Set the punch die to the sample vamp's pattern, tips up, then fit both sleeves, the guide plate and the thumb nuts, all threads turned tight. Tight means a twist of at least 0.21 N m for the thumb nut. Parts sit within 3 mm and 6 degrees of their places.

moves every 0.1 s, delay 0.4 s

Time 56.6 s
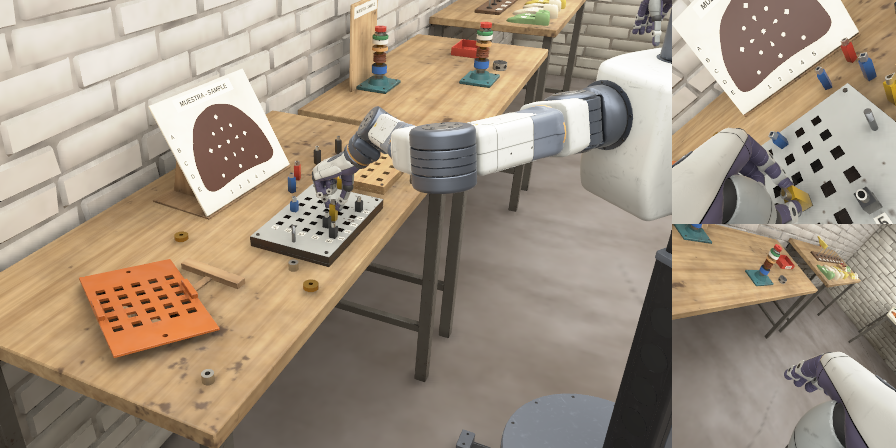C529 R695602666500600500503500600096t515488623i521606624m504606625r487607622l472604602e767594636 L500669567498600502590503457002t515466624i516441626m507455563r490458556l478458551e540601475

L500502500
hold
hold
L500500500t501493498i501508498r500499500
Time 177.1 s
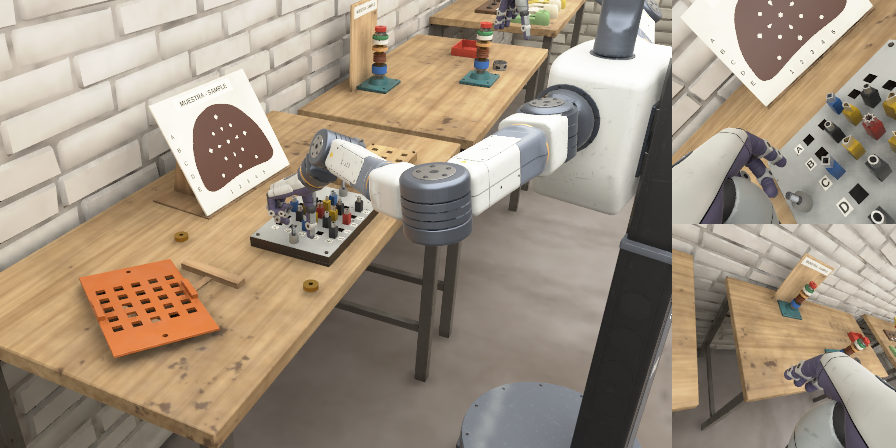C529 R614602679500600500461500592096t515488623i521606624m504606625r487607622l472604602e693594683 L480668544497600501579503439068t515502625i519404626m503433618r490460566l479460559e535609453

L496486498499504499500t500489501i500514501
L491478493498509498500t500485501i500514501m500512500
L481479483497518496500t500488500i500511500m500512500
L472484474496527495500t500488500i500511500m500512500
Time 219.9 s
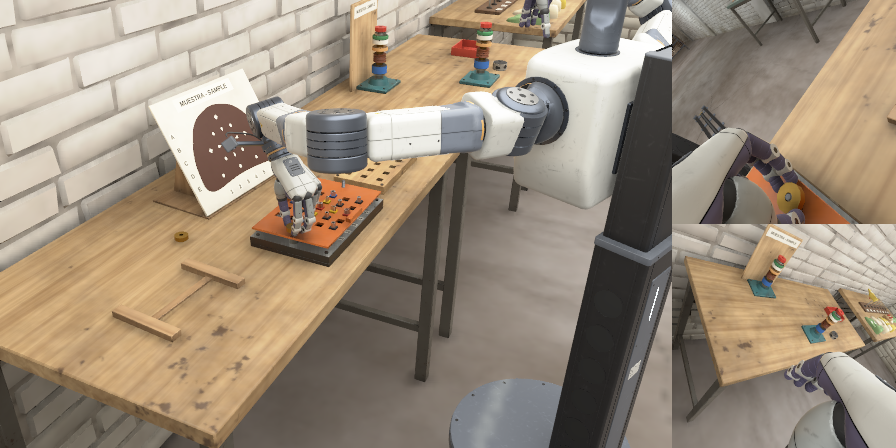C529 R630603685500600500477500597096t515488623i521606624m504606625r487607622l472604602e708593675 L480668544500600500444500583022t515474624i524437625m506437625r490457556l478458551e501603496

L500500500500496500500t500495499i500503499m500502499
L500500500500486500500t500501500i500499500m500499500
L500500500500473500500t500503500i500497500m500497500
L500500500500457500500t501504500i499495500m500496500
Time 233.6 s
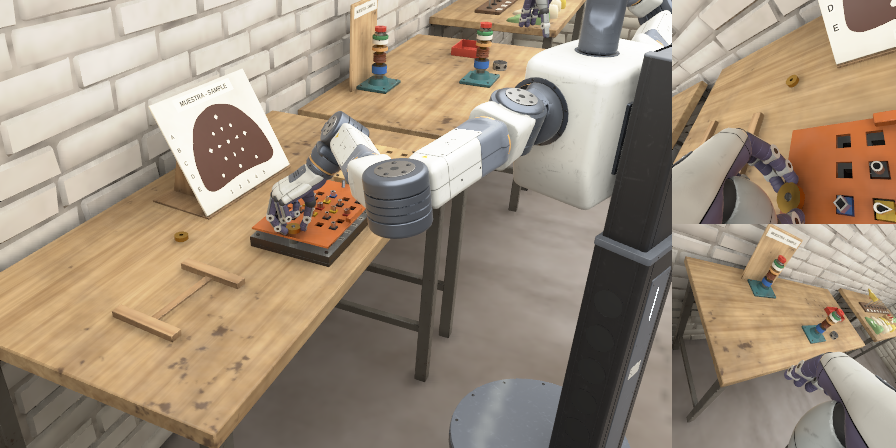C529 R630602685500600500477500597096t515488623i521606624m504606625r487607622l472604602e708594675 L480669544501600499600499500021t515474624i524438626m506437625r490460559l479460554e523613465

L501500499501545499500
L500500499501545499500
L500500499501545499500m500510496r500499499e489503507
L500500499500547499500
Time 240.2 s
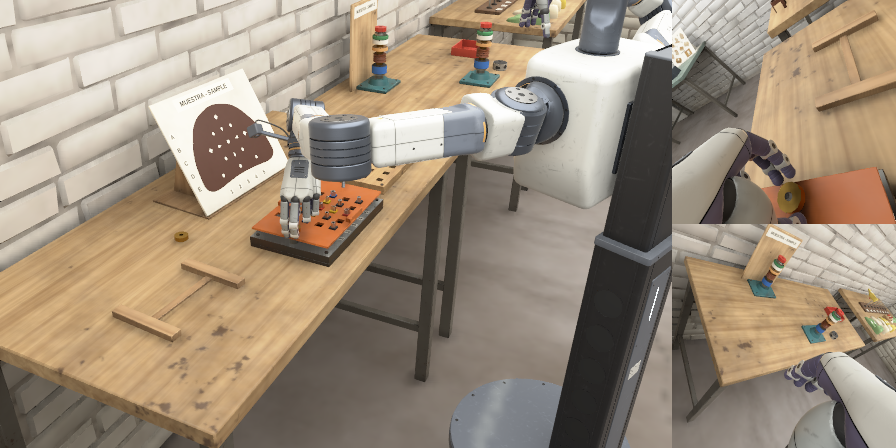C529 R630602685500600500477500597096t515488623i521606624m504606625r487607622l472604602e708593675 L480669544500600499509501600031t515477624i524431626m507430625r490460566l478461559e502605493

L500500500
Lt501488498i498508498m499504498r500500499
L500500501500502500500t502479494i498513496m499508496r500500497l500500497
L500500501500512500500t502479494l501500497
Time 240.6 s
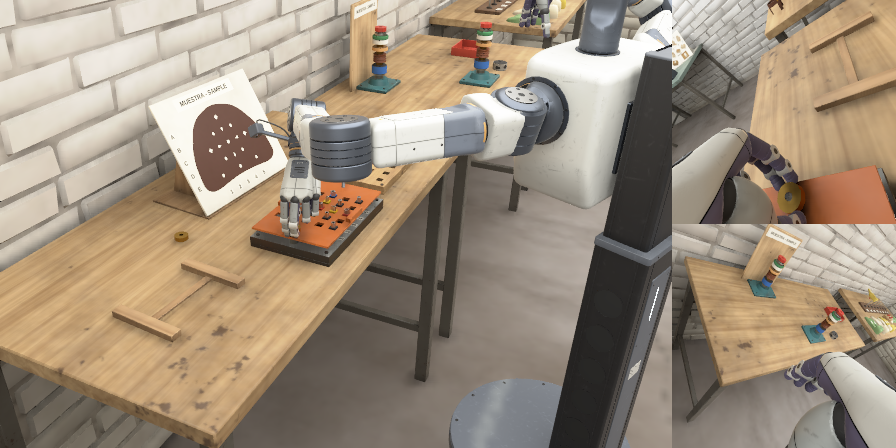C529 R630602685500600500477500597096t515488623i521606624m504606625r487607622l472604602e708593675 L480669543500600500511500599025t515477625i524437627m507435626r490460566l478461559e502605492

L500500500500525500500i498514496m500509497r500500497e506499490
L500500500500540500500t501481495r500500497l501499498
L500500500500551500500l501499498
L500500500500558500500r500500497l500500498
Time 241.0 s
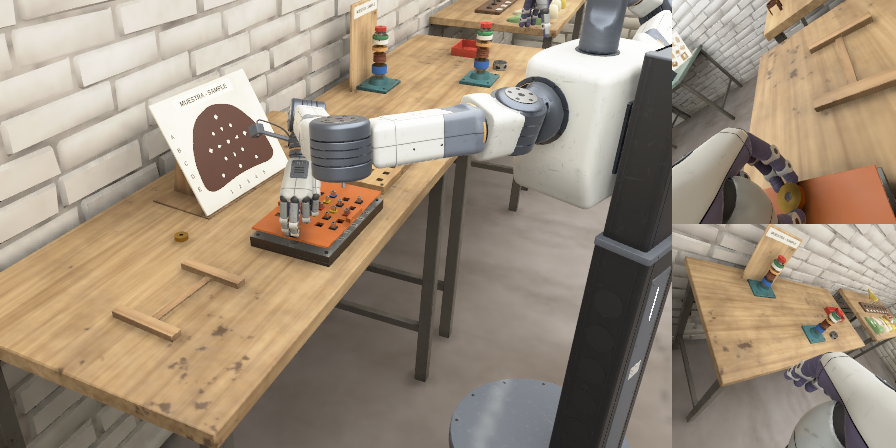C529 R630602685500600500477500597096t515488623i521606624m504606625r487607622l472604602e708593675 L480669544500600500513500599022t515474624i524438626m506437625r490460564l478461558e502605492

L500500500501560500500t502478493i497514495m499510496r500500497l500500498
L501500500500561500500t502475492i497516494m499511495l500500498
L501500500500561500500t503472491i496517494m499512495r500499498l500499498e550522450
L501500500500560500500t503473491r500499498l500499498
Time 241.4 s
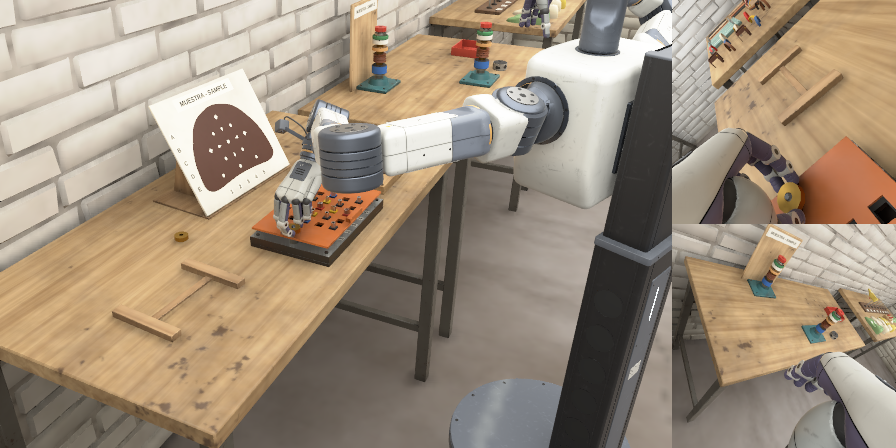C529 R630602685500600500477500597096t515488623i521606624m504606625r487607622l472604602e708593675 L480669544500600500563500578021t515474624i525438626m506437625r490460561l479460555e506606485

L501500500501559500500m500511495
L502501499501556500500r499499499l500499499e539494472
L502501499501553500500e525477482
Re501500500 L501501499500549500500e512469491
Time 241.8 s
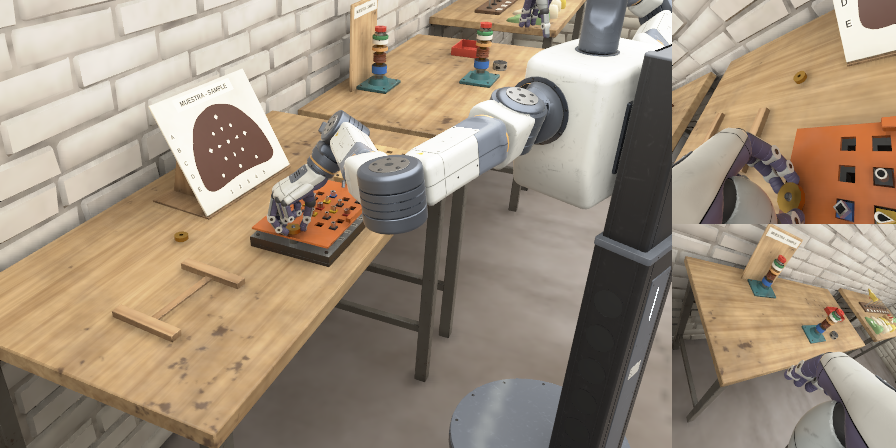C529 R630603685500600500477500597096t515488623i521606624m504606625r487607622l472604602e708593675 L480669544501600499600500509021t515474624i525438626m505438625r491459558l479459552e521612467

L501500499500545499500i497519493m500512494r500498499
L500500498500542499500
L500501498501542499500
L500500498501543499500
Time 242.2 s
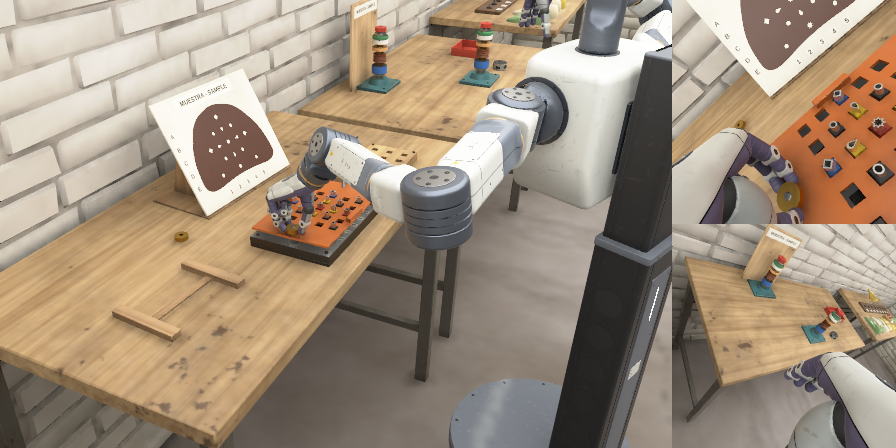C529 R630602685500600500477500597096t515488623i521606624m504606625r487607622l472604602e708593675 L480669544500600499580500440021t515473624i524437627m505437625r490459557l478458551e536612456

L500500499501545499500
L500501499500549499500
L501500498500555499500
L500500498499559499500
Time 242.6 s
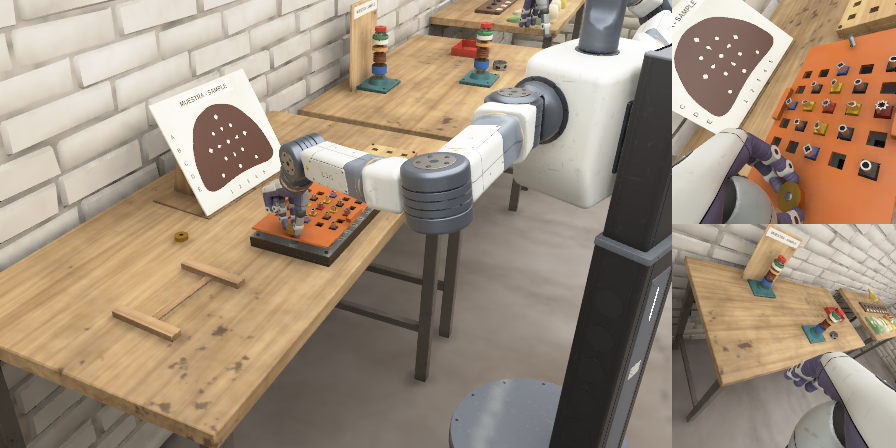C529 R630603685500600500477500597096t515488623i521606624m504606625r487607622l472604602e708593675 L480669544499600499535500406020t515473624i525438626m506437625r490457556l478458551e535606456

L500500499499560499500
L500500499499555499500
L500500498500546499500
L500500498500531499500
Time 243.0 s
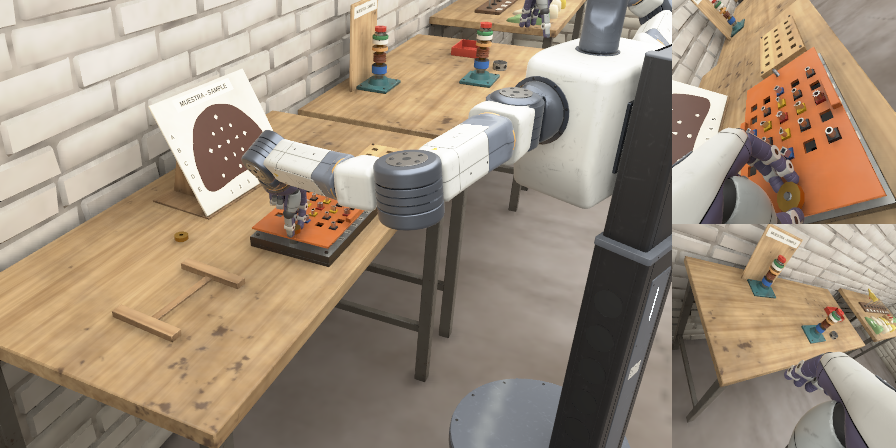C529 R630603685500600500477500597096t515488623i521606624m504606625r487607622l472604602e708593675 L480669544499600500469500405020t514473624i525438626m506437625r490457556l478458551e526608463

L500500499499515499500
hold
hold
hold
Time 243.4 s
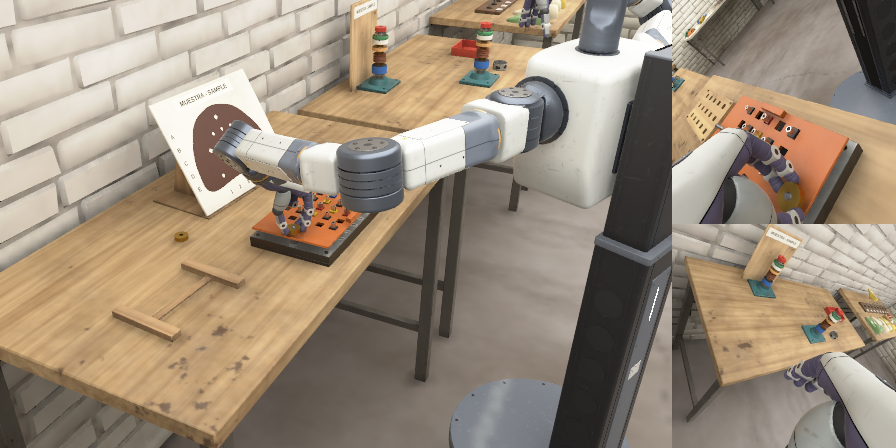C529 R630603685500600500477500597096t515488623i521606624m504606625r487607622l472604602e708593675 L480669544499600501416500446021t515473624i525438626m506437625r490457556l478458551e513608475

L500500499500504500500t502470489i496521492m500513495
L500500498500508500500t502468487i495522491m500514494
L500500498500511500500
L500500499499512500500t502467487
L499500499499512500500
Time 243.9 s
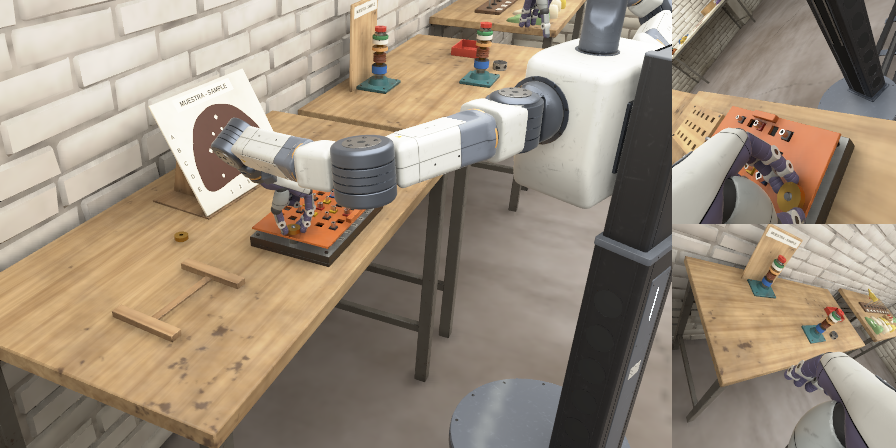C529 R630603685500600500477500597096t515488623i521606624m504606625r487607622l472604602e708593675 L480669544500600500412500452021t516473624i525438626m506438625r490457556l478458551e511608478

L499500499500512500500
L499500499500512500500
L499500499500512500500
L499500499499512500500
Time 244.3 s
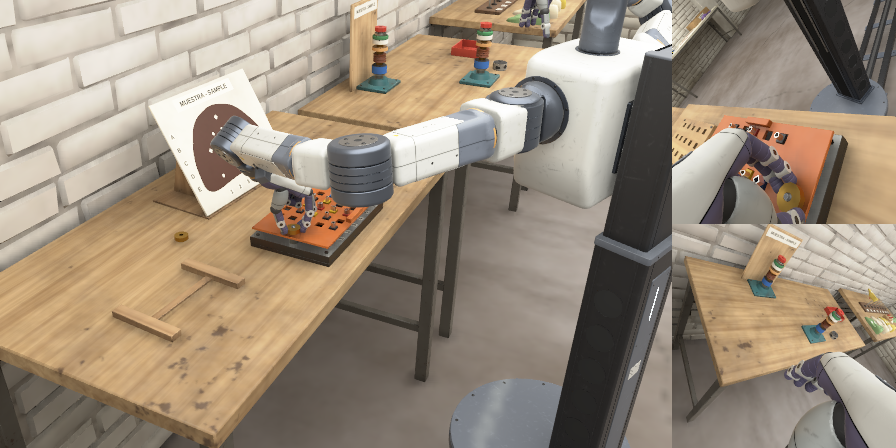C529 R630603685500600500477500597096t515488623i521606624m504606625r487607622l472604602e708593675 L480669544500600500407500464021t516474624i522438626m505438625r490457556l478458551e509609480

L499500499499512500500
L499500499499512500500t499467487
Re499500500 L499500499500512500500e495497508
L499500500500511500500
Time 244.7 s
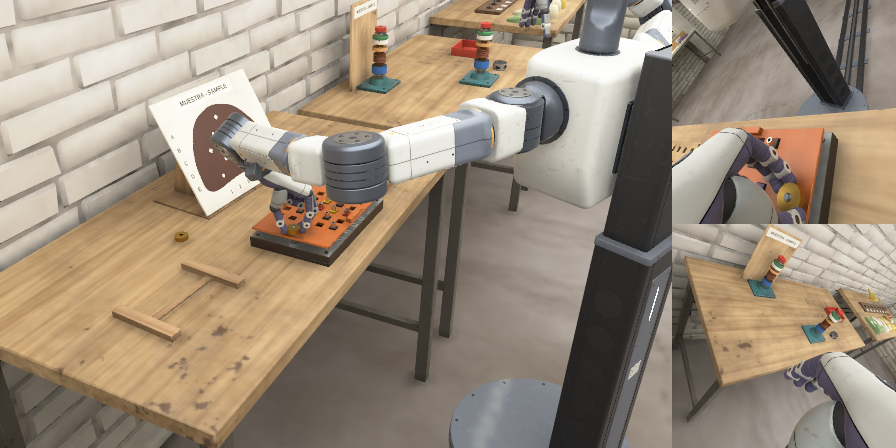C529 R630603685500600500477500597096t515488623i521606624m504606625r487607622l472604602e708593675 L480669544500600500402500479021t517474624i521437626m505438625r490457556l478458551e508609483

L499500500500511500500t497467487
L499500500500512500500
L499500500500512500500
L499500500499512500500
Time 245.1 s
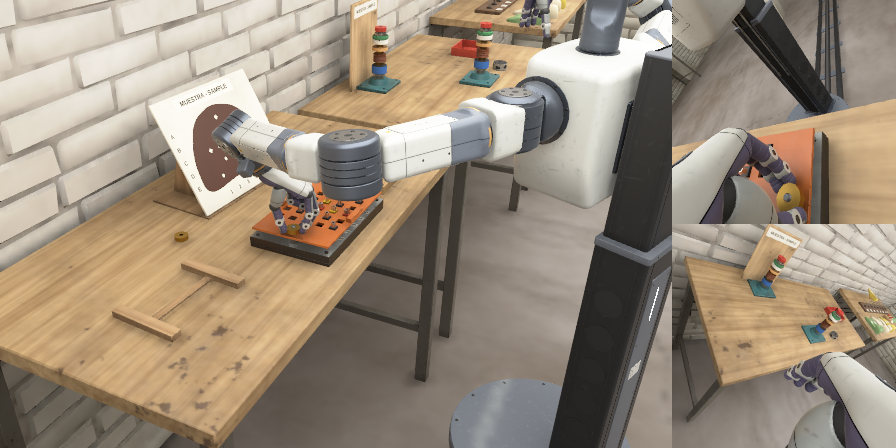C529 R631602685500600500477500597096t515488623i521606624m504606625r487607622l472604602e708593675 L481669544500600500400500495021t517474624i521437626m506438625r490457556l478458551e506609486

L499500500499512500500
L499500500500513500500
L499500500500512500500t496467487i500522491
hold
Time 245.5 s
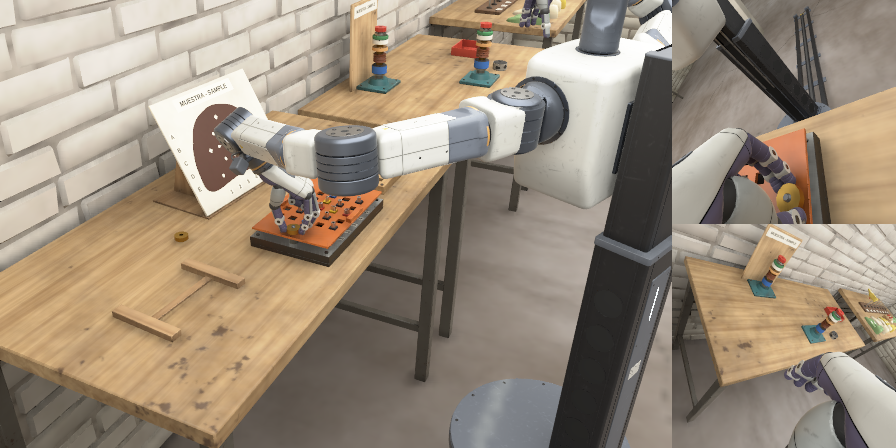C529 R630602685500600500477500597096t515488623i521606624m504606625r487607622l472604602e708593675 L480669544500600500400500510021t517474624i521437626m506438625r490457556l478458551e505608488

hold
L500500502500501500500i496517493
hold
hold
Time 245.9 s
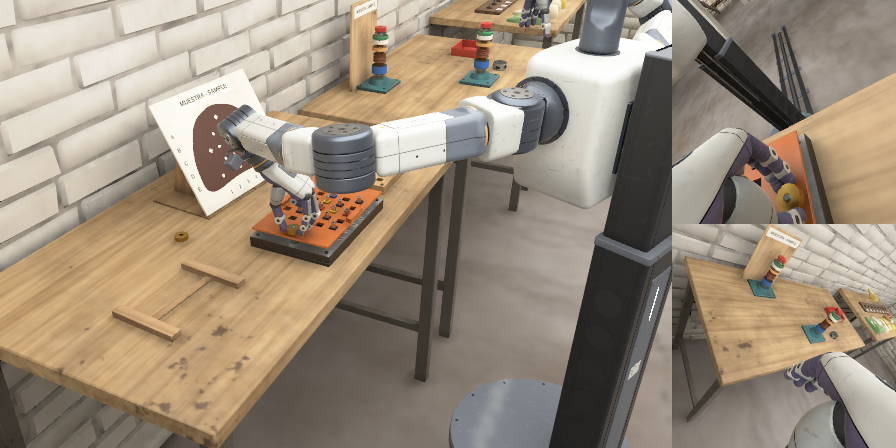C529 R630602685500600500477500597096t515488623i521606624m504606625r487607622l472604602e708593675 L480669544500600500403500525021t516474624i522438626m506438625r490457556l478458551e503608490

L500500502500504500500
L500500502500508500500
L500500502500510500500
L501500502500510500500
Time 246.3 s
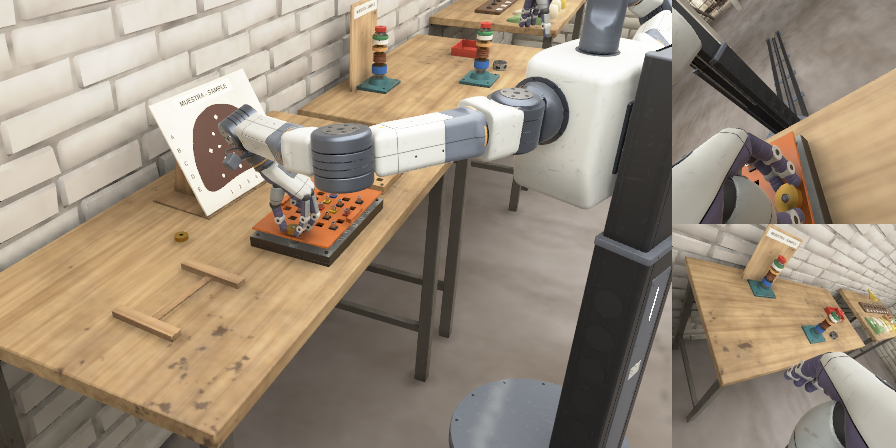C529 R630602684500600500477500597096t515488623i521606624m504606625r487607622l472604602e708593675 L480669543500600500404500528019t515473624i526442625m506437625r490457556l478458551e503608491

L501500502500510500500
L501500502500510499500
L501500502500507499500
hold
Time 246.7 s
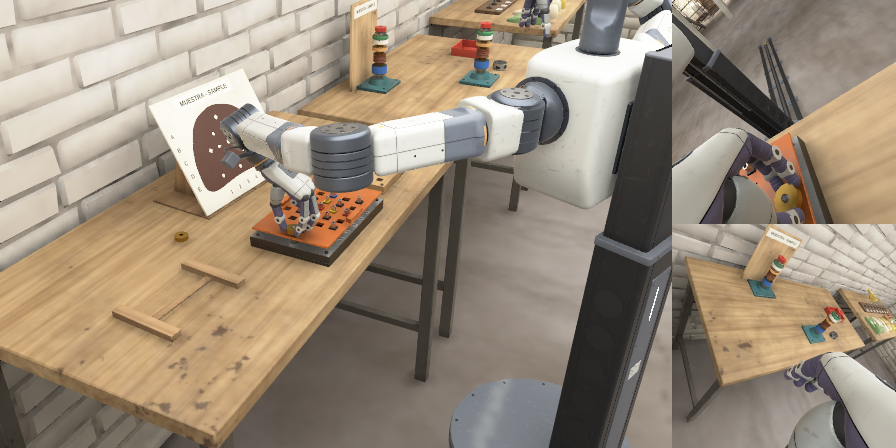C529 R630602684500600500477500597096t515488623i521606624m504606625r487607622l472604602e708593675 L480669543500600500406500535019t515473624i525441625m506437625r490457556l478458551e503608491

hold
L501500502500500500500t497475491i496512495m500512495
L501500502500499500500t498491498i499504499m500504499
Lt500501500i500499500m500499500
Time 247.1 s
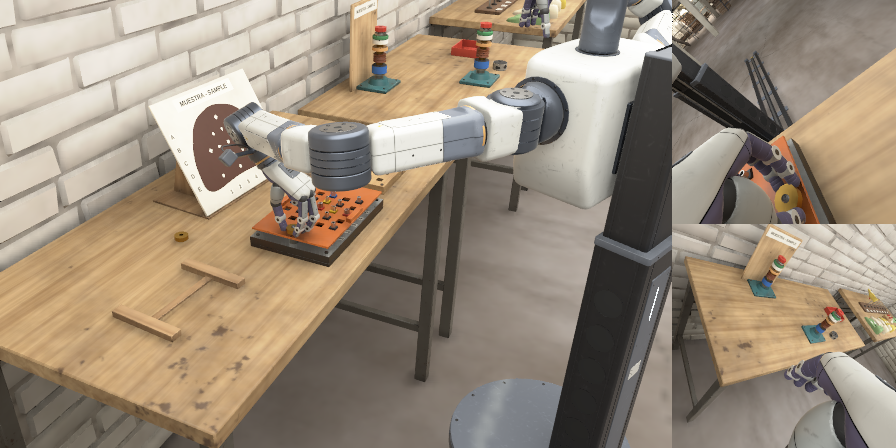C529 R630602684500600500477500597096t515488623i521606624m504606625r487607622l472604602e708593675 L480669543500600500411500545019t516473624i525441625m506437625r490457556l478458551e502608492

L501500502500497500500t500503500i501497500m500497500
L501500502500486500500t499505500i500496500m500495500
L500500501501472500500t498507499i501487499m500490499r500502504l501502502
L500500500501457500500t498505500i500487499m500493500r500501503l501503503
L500500499500448500500t499501500i498490499m501497500r500502507l501502506
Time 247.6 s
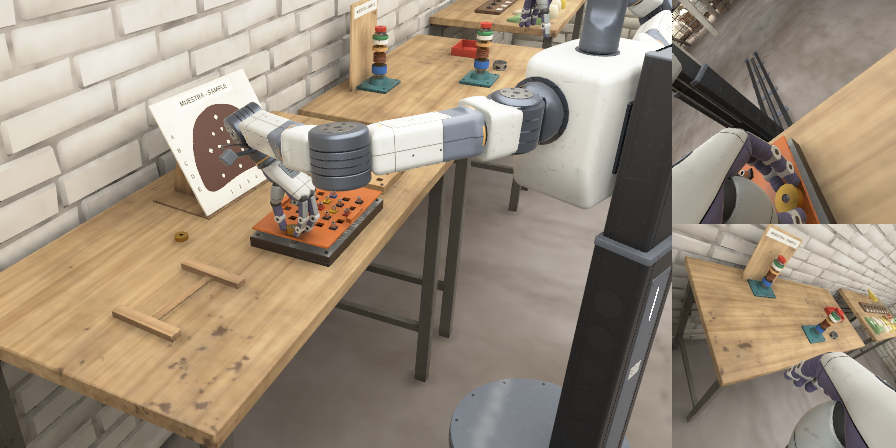C529 R630602684500600500477500597096t515488623i521606624m504606625r487607622l472604602e708593675 L480669543500600500410500544022t517475625i525440626m506436626r490457556l478458551e502608492

L500500500500448500500t500498500i498498500r500500504l500501505
L500500500500455500500i498502500r500501503
L500499500501473500500t500498500i499503501r500500502l500500503
L500499500501488500500r500500502
